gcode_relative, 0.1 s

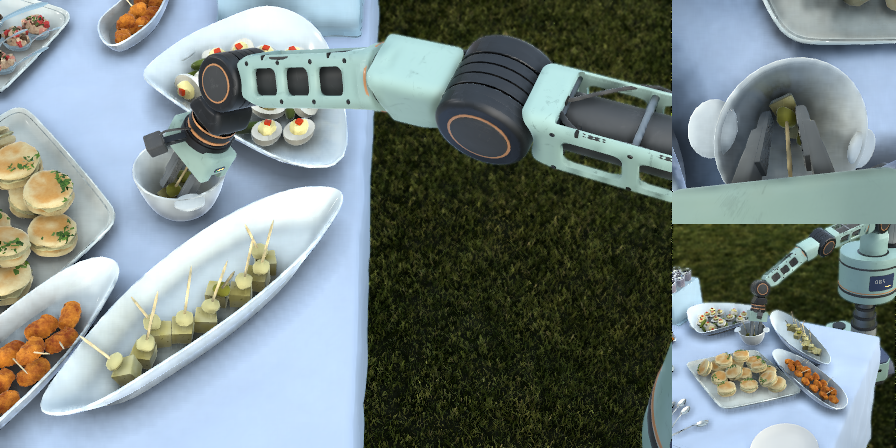R 391 -767 780, 34 -27 -90, 6 -95 31, 25. Camera 913 254 1866, -44 -55 -71, -79 61 2

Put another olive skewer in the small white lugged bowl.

G91 G1 X-1.6 Y2.0 Z6.1 A0.0 B0.0 C0.0 S24.8
